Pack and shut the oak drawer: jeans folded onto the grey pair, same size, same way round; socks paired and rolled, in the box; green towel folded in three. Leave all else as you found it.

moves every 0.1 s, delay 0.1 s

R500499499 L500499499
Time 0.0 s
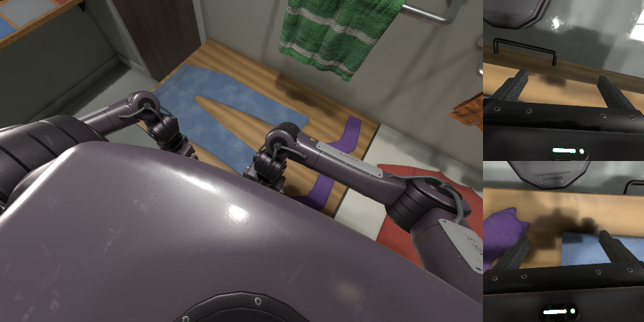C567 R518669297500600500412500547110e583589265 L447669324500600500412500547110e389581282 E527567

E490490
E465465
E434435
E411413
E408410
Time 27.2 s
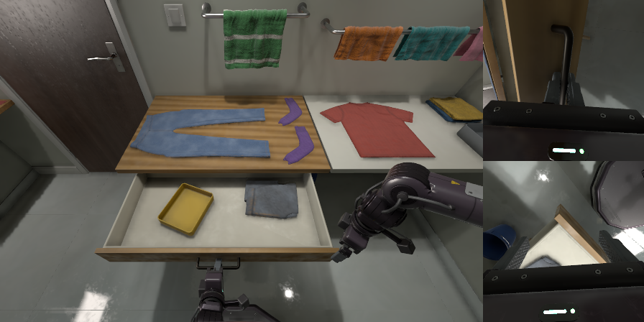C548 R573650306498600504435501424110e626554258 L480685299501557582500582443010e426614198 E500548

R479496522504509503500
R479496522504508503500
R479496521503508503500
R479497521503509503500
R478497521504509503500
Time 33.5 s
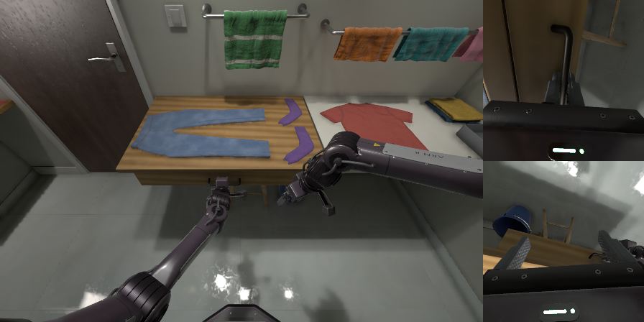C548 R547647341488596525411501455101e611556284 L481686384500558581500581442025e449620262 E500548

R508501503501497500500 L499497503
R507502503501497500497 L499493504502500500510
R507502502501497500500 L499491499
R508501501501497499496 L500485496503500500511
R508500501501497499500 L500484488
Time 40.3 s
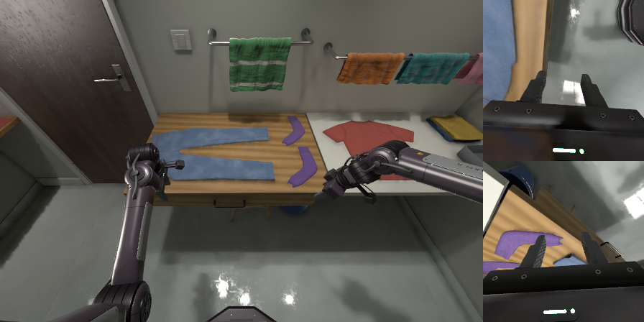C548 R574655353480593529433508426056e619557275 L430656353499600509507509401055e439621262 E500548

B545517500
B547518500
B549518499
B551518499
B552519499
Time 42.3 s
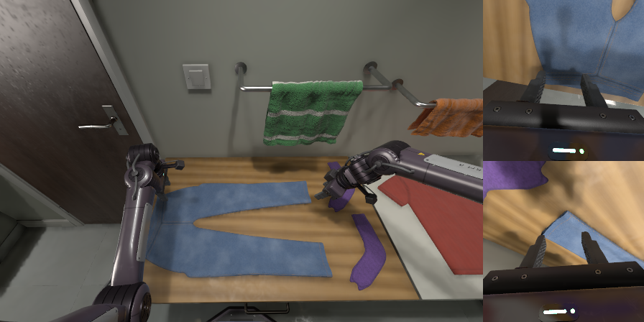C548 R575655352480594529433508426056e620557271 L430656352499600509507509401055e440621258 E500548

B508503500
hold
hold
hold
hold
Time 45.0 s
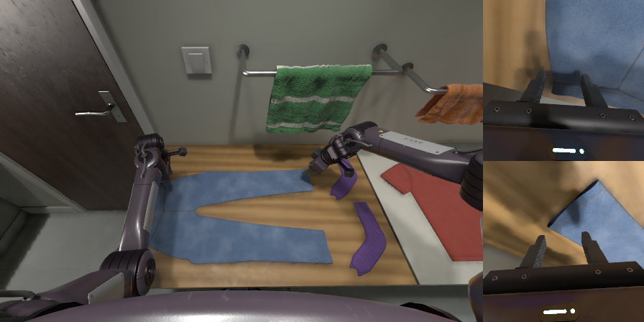C552 R569669372474593525435502424056e603566290 L428670358500600502521502402055e440617267 E500552

R497510505500499502500 L499510500498496500500
R498509502500500502500 L499509500499497500500
R499509500 L499509499499498500500
R499508499500500500500 L500509499
R500507499 L500507499
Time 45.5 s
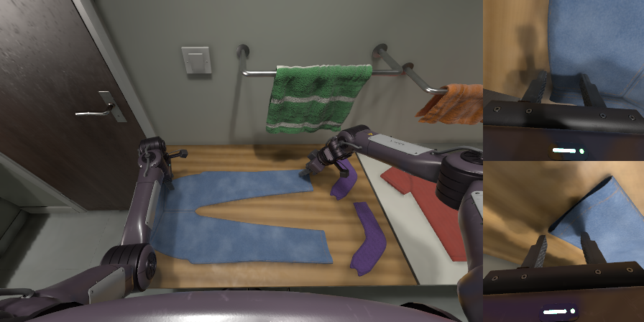C552 R568675374471593524435500424053e599570293 L427676359500600500526500403052e440616269 E500552

R500505499 L500506499
R499504499 L500505499
R499503498 L500504499
R500502498 L499503499
R500502499
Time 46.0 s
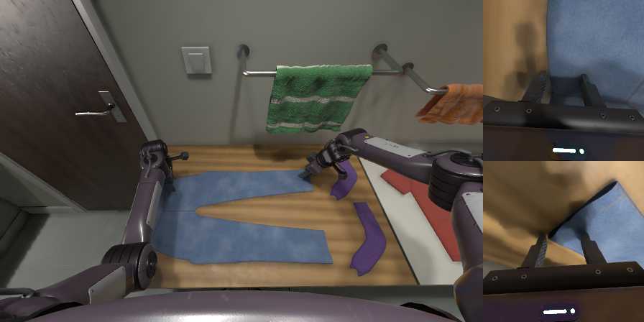C552 R568678374472593524435500424053e597571293 L427678359500600500525500403052e440616269 E500552

L500502499
hold
hold
R499500498500500500496 L500502497501500500496
R498500497500500500491 L500502496501500500491
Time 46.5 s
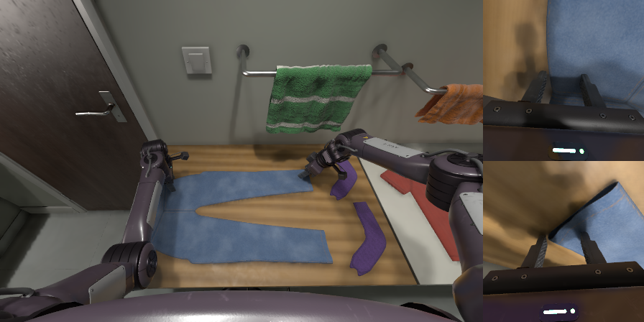C552 R568678374471593524435500424053e597572294 L427678359500600500525500403052e440616269 E500552

R498500496 L500502496
R498500496500500499486 L500502496500500500490
R497500496 L500502496
R498500497500500500490 L500502496500500500497
R499500497 L500502496
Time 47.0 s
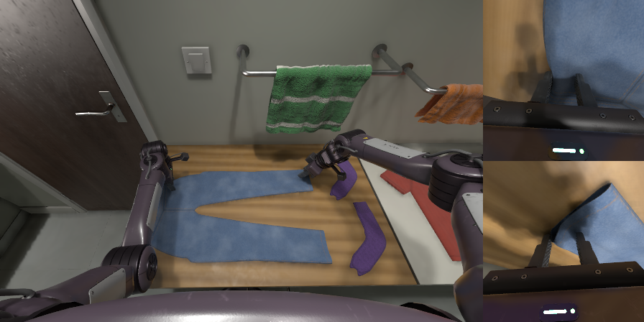C552 R567678373471593524435500424034e598571293 L428678358500600500525500403032e440617268 E500552

R499500497500500500492 L500502496500500500496
R498500496 L500502495
R498500497501500499497 L500502495500500500494
R498500497 L500502495
R498500497500500500494 L500502496500500500496
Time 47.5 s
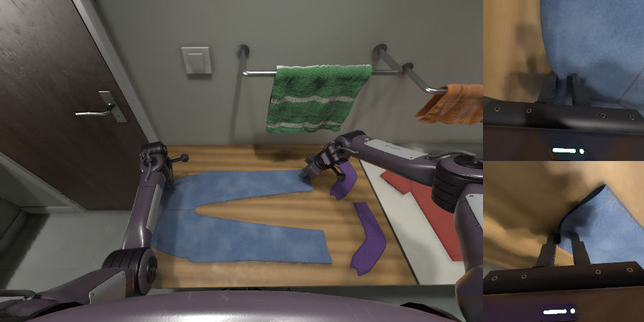C552 R566678372471593524435500424018e599571292 L428678356500600500525500403019e440617267 E500552

R498501496 L500502495
R498500497500500499496 L500502495500500500494
R498500496 L500502495
R498501497500500500496 L500503496500500500496
R498500496e498498502 L500502495
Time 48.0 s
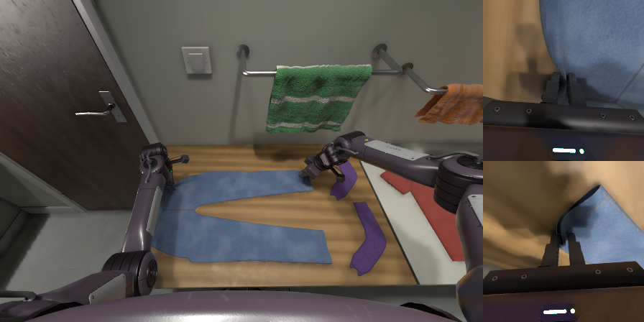C552 R565678371471593524435500424010e599571292 L428678355500600500525500403009e441618265 E500552

R498500496500500500497 L500503495500500500497
L500503495
R498500497 L500503495
hold
hold
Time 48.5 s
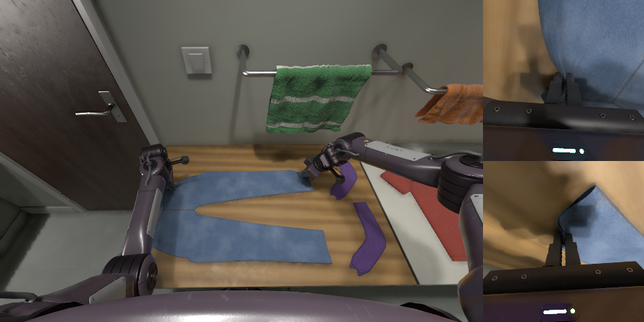C552 R565678370471593524435500424005e600570292 L429678354500600500525500403006e441618264 E500552

L499503496499500500509
L499503496499500500490
hold
hold
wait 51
Le495500500
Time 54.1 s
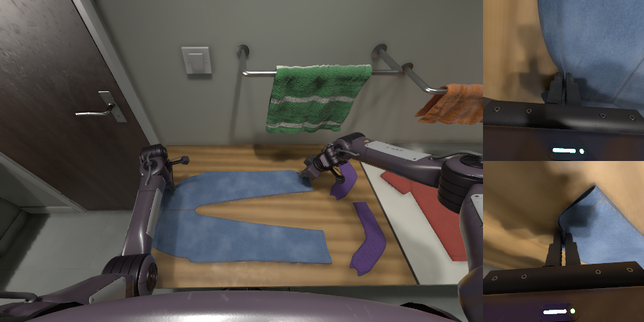C552 R565678370471593524435500424005e600570292 L429678354500600500525500403004e441619264 E500552

hold
hold
L499503498e494498504
Le492497505
Le493496506
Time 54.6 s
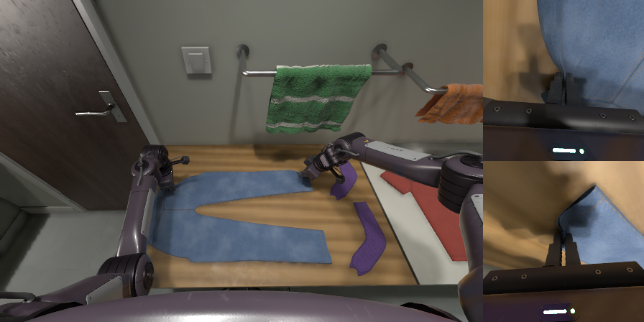C552 R565678370471593524435500424005e600570292 L429678354500600500525500403004e438618265 E500552

Le492496507
R499499499 L499502498
R499495498501498499500 L499500497501500499500e496499502
R499491498502497499500 L499497497503501500500
R499486498503496499500 L499493497503501500500
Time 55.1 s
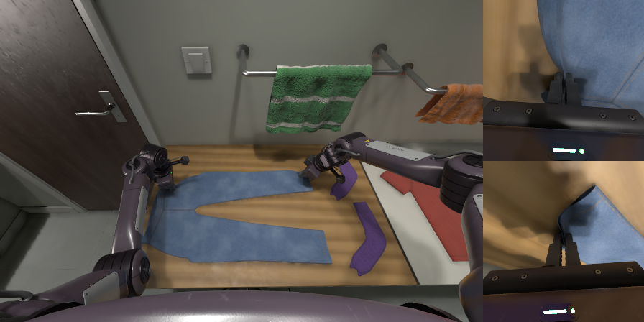C552 R565676369471593525437501422005e601569291 L429677354500600502524502403004e437618265 E500552

R500484496504495499500 L499491496503502500500
R500483494504495498500 L500489496504502500500
R500481493504495498500 L500488495505502500500
R500480491504494498500 L499487494505502501500
R500479489505493499500 L499487492505502501500
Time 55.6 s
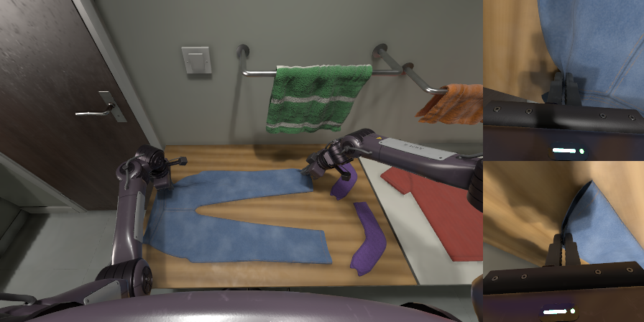C552 R565667366471591529445509417005e609564286 L429672352500600509521509403004e439620259 E500552

R500479486505492499500 L499486491505503500500
R500480485505493498500 L499487490505503500500
R500481483505493498500 L499488489505503500500
R500482481505493498500 L499488488506503500500
R500483479505493498500 L499488487506502501500
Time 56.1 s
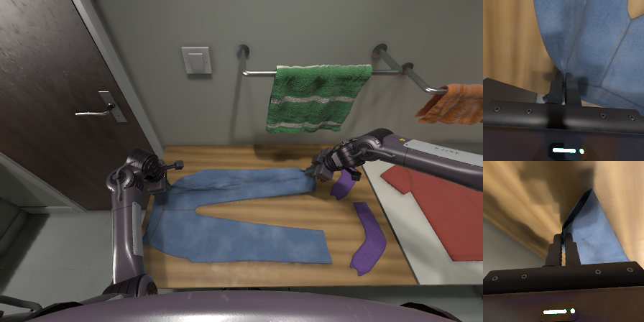C552 R565656358470589534457519411005e618558276 L429665347501598519515519403004e444623251 E500552

R500484477505493498500e512490483 L499489486505502501500
R499485476504493498500 L499490485505503500500
R499487475504493498500 L499491485505503500500
R500489474505493498500 L499492484505503500500
R500490473505493499500 L499493483505503500500
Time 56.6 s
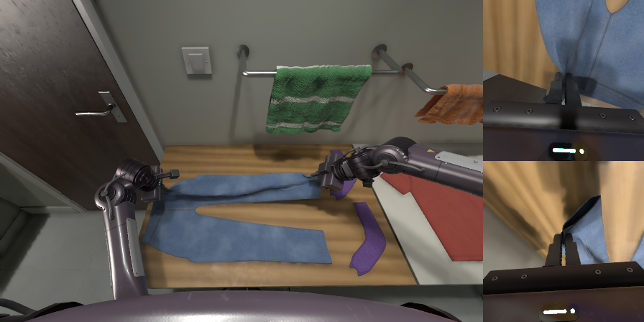C552 R565649346468587538470528409005e625554264 L429660339502596529510528405004e450624242 E500552

R500491472505493499500 L499494483506502501500
R499493472505493498500 L499495483506502501500
R499495471505493498500 L498495482505503500500e507500485
R499496471505493498500 L499496482505503500500e507499487
R500498471505493498500 L499498482505503500500
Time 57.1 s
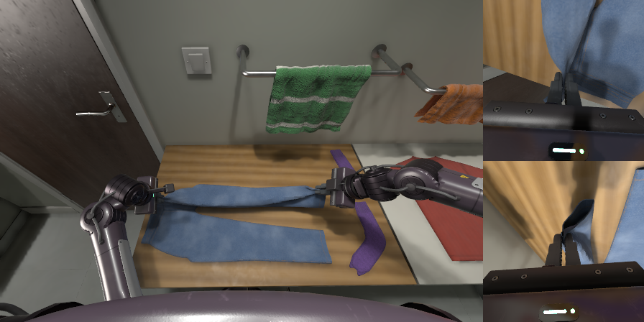C552 R565646331466584541483538409005e630553249 L429657330502592538505538408004e454623232 E500552

R500499471504493498500 L499499482505503500500
R499501471505492498500 L499500483505502500500
R499503472505492498500 L499501483506502500500
R499504473505493498500 L498502483506503500500
R500506473505493498500 L498503483506503500500
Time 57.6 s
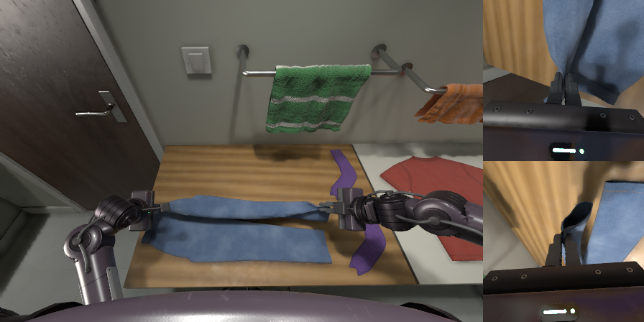C552 R565647316463582544497546411005e631551235 L429658321505588547501547412004e452621217 E500552

R500508474505493498500 L498504484505503500500e486491467
R500508478504494499500 L499503487505502501500e488490471
R500504488 L499502492e495494484
Le499498496
R499499500
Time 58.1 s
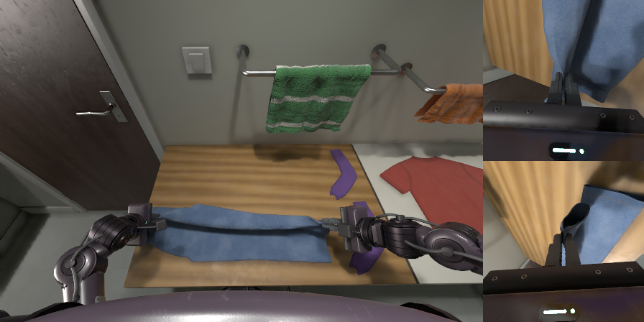C552 R565650308460580545505551414005e630550229 L429659316505585552498552415004e449618206 E500552

hold
hold
hold
hold
R500499499 L499500499
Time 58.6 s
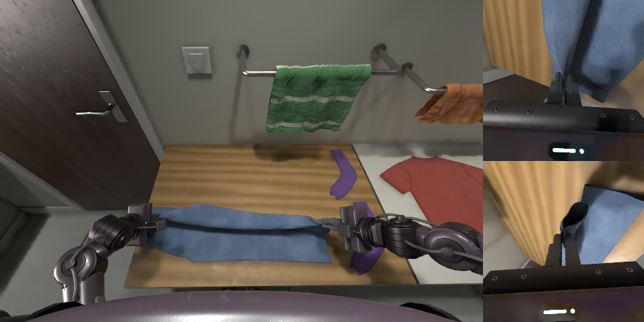C552 R565650307460580545505551414005e631550229 L429659316505585552498552415004e449618206 E500552

hold
L498500499
hold
hold
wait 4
R499504490503497499500 L499502493503502500500
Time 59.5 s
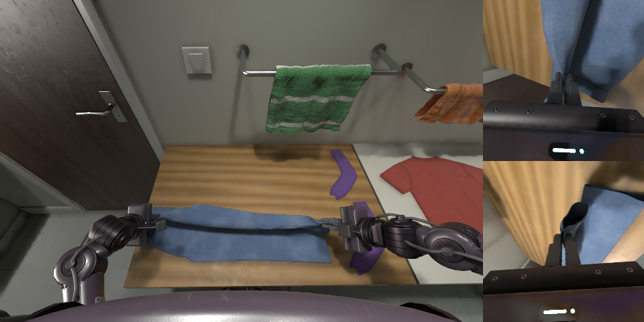C552 R565650307460580545505551414005e630550228 L429659316505585552498552415004e449618206 E500552

R499510481505494498500 L499506488505503500500
R500513477505493498500 L498508485506503500500
R500514479505493498500 L499508487506502500500
R500516482505493498500 L499509489505502500500
R500517484505493498500 L499510491505503500500
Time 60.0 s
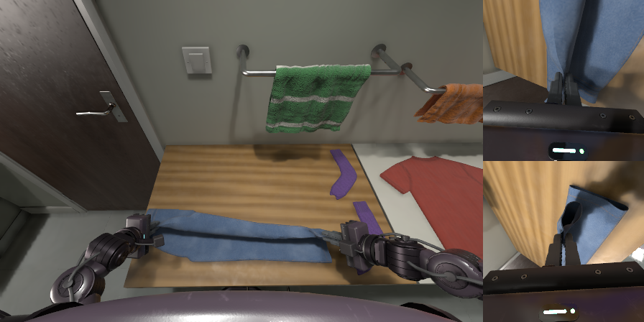C552 R565658298457577547517558421005e630549228 L429664310508580559493560420004e450612196 E500552

R499518486505493498500e501504514 L498511492506503500500
R499518488505493498500e501506516 L498511492506502501500
R499517491505493498500e502508515 L499511493505502501500
R500516492504494498500 L500510495504502500500
R499515495504495499500 L499509497504502500500
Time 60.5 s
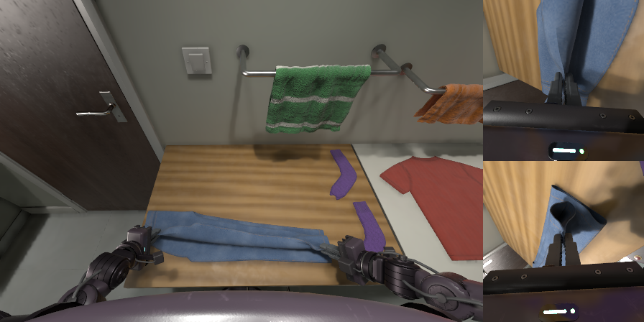C552 R565668292453574548529564429005e631553235 L428670307511574566489567426004e451608191 E500552

R499513497504496499500 L499508498504502500500
R499511497503496499500 L499508498504502500500
R499509499502497499500 L499506498
R499505499501498499500 L499503499
L499501500501500500500
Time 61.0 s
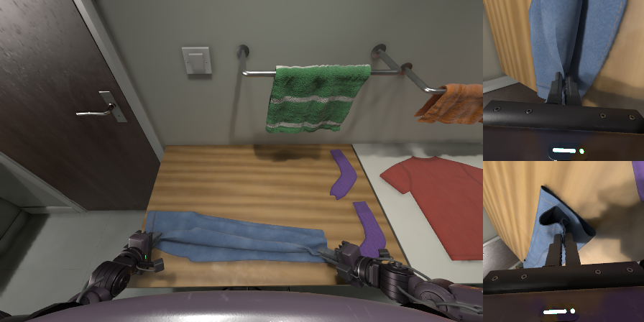C552 R565674291451573548534567434005e630557240 L428674306512571569487570430004e451608190 E500552

hold
hold
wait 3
L500500500
hold
hold
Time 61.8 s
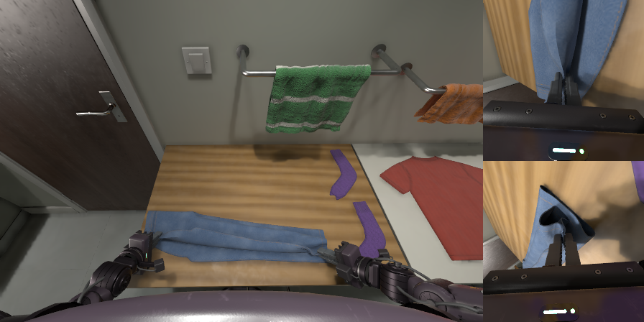C552 R565673291451573548535567434005e630557240 L429674306512571570487571430004e451608190 E500552

hold
hold
R499491505
R499483510
R499481513
R499482513
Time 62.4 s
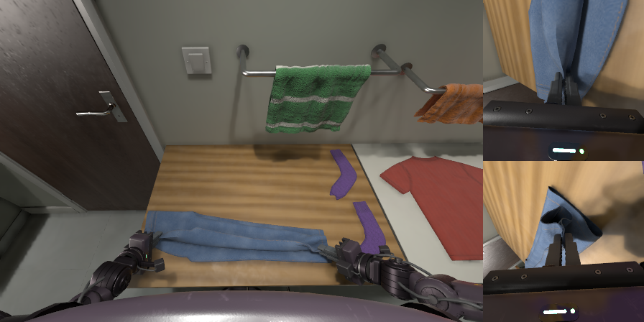C552 R565669294451573548535567434005e631554237 L429674306512571570487571430004e451608190 E500552

R499484514
R500486515
R499488517
R499489519
R499491517
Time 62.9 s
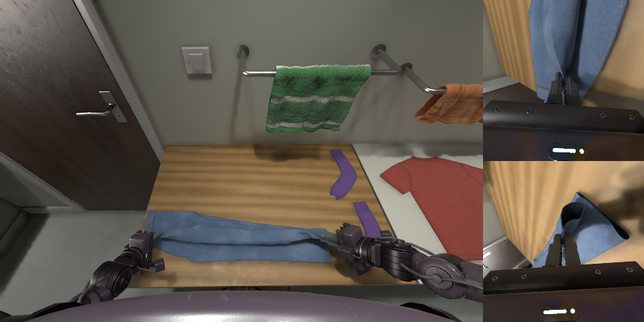C552 R564661303451573548534567434005e631552235 L429674306512571570487571430004e451608191 E500552

R499493512
R499498504
R499503497
R499507491
R499509489
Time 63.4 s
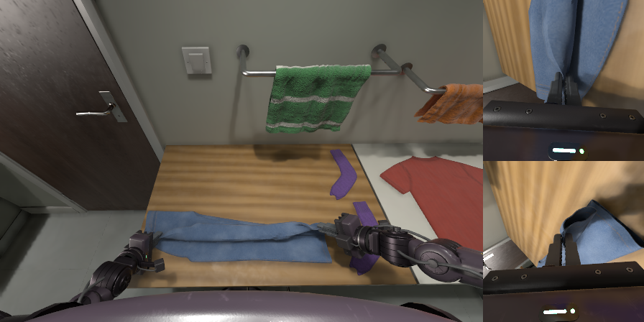C552 R564661307451573548535567434005e631553236 L429674306512571570487571430004e451608190 E500552

R500510487
R500509486
R499509485
R499510484
R499509486
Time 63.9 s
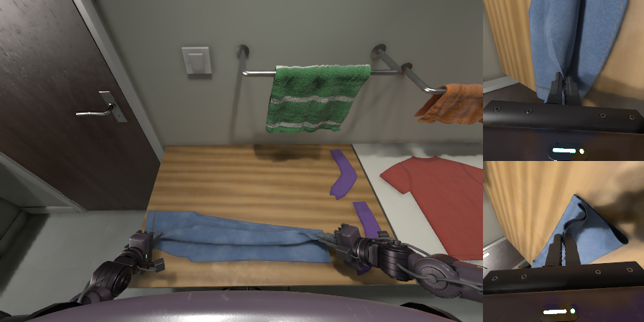C552 R564666300451573548535567434005e631554238 L429674306512571570487571430004e451608190 E500552

R499508488
R499508490
R499508490
R498507491
R498506492
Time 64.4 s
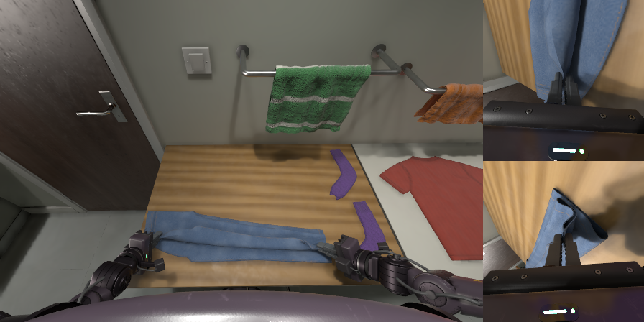C552 R564671294451573548535567434005e630556239 L429674306512571570487571430004e451608190 E500552

R499504495
R499501498
hold
hold
hold
R499498501500500500504 L499498501500500500510
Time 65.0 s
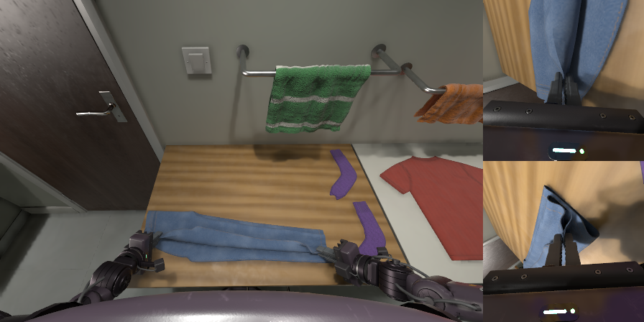C552 R564673292451573548535567434005e630557240 L429674306512571570487571430004e451608190 E500552

R498497502500500500513 L499497502500500500516
R497497502 L499496503
R498497502500500499521 L499497502500500500526
R498496501 L500497502
R497496501501500500513 L500496502501500499528
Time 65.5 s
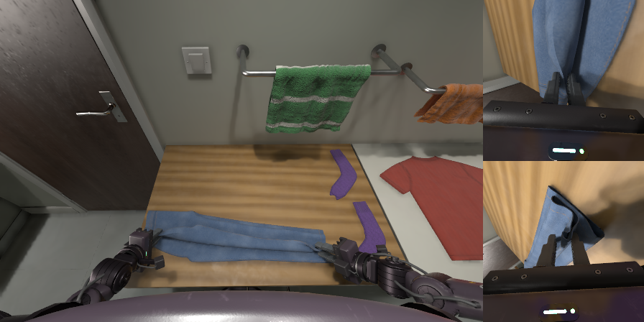C552 R563672294451573548535567434026e630556240 L429672308512571569487570430026e451609191 E500552

R498497501 L500496502
R499496501500500500500 L499496501
R502491497 L499493496
R506486492 L498489490
R508484489 L497487486
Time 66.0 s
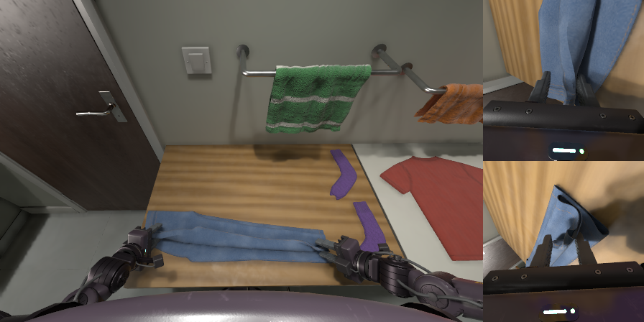C552 R565667292451573548535567434035e631553236 L429668306513571570488571430040e451608189 E500552

R509484490 L496486485
R508484491 L497487486
R507484491 L497487487
R508484490 L496487487
R507485491 L497488488
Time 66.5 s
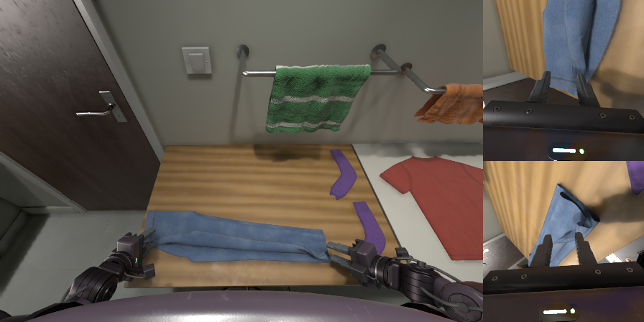C552 R569659288451573548535567434035e630544225 L427661300513571570488571430040e452602184 E500552

R504490494 L498493492
L499498497500501500500
hold
hold
hold
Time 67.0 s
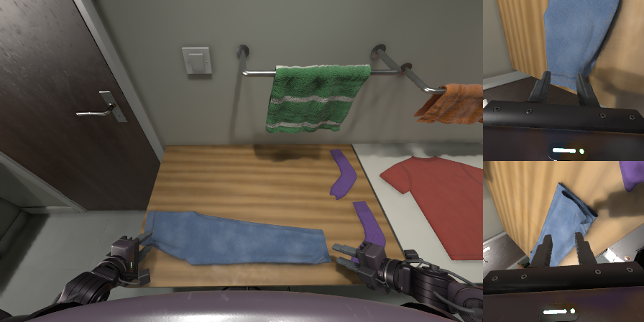C552 R571657287451573548535567434035e629542222 L427660298513571570487571431040e451601182 E500552

hold
hold
hold
R499498500 L499498500
R499492500e500493500 L499493500e501493500
R499484500e500484500 L499485499e501483500
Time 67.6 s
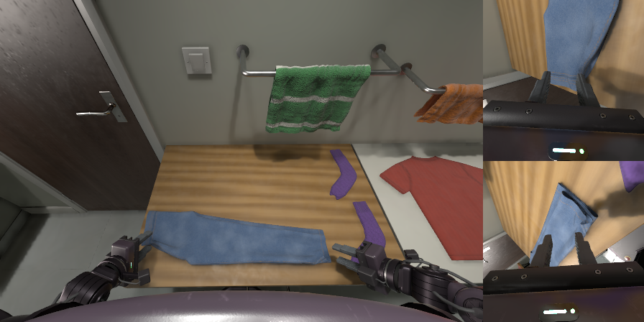C552 R571657287451573548535567434035e629541222 L427659298513571570487571431040e451600182 E500552

R499478499e500479500 L499478499e501478500
R499477499e500477500 L499477499e500478500
R499479499e500479501 L499480500e500479500
R499485499e501485502 L499486500e500484500
hold
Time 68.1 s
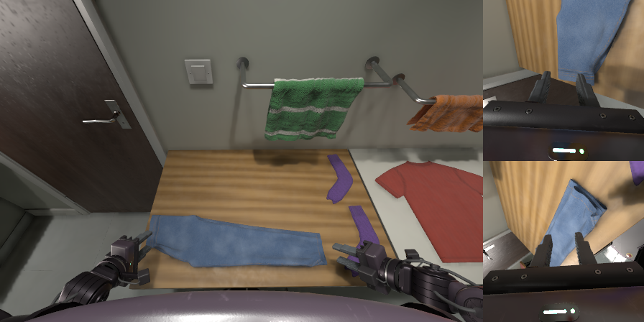C552 R571657287451573548535567434035e629541222 L427659298513571570487571431040e451600183 E500552

hold
R499499500
hold
hold
R497506504499494496503
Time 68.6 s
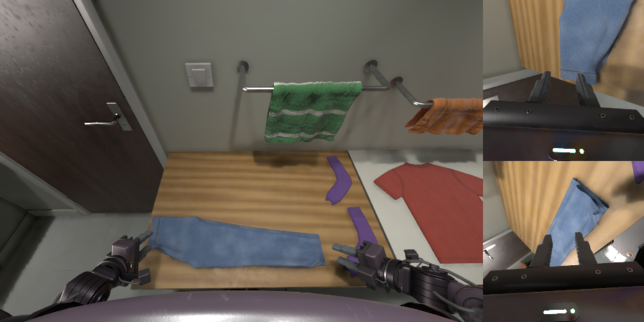C552 R571657287451573548535567434035e629542222 L427660298513571570487571431040e451601183 E500552

R496513508498488492505
R495516509498486491500
R495516509498486491507
R496515508498486491500
R496514507498486490509
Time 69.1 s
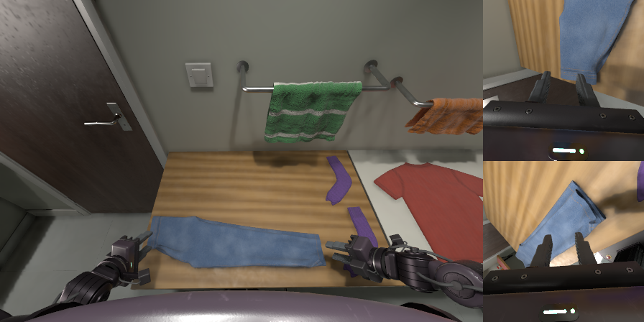C552 R569664291453581535557558443035e631549232 L427660298513571570487571431040e451601182 E500552

R496514506498486490500
R497513505498487491503
R498513505498487491500
R498513505498486490500
R498513504498486491500
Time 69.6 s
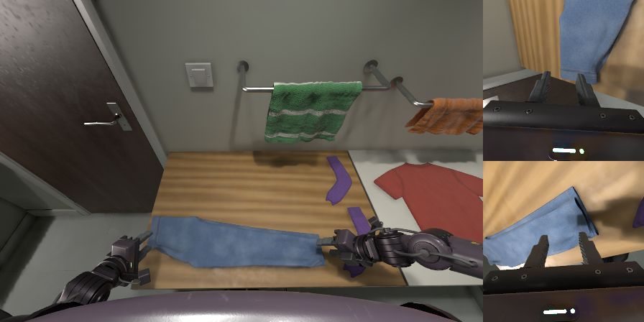C552 R568672295461590520580544459047e630556243 L427660298513571570487571431040e451601182 E500552

R498513503497486491504
R499512502498486490500
R499511502498486490503
R500511501498487491500
R500511501498487491500
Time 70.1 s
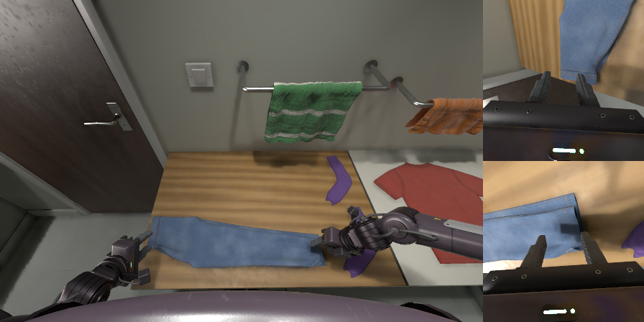C552 R568680297474596507594527481054e627563255 L427660298513571570487571431040e451601182 E500552

R501511499498486491500e490508524
R501511499498487491500
R500511499499492494500
R500511498499498498503
R500510498500500500500
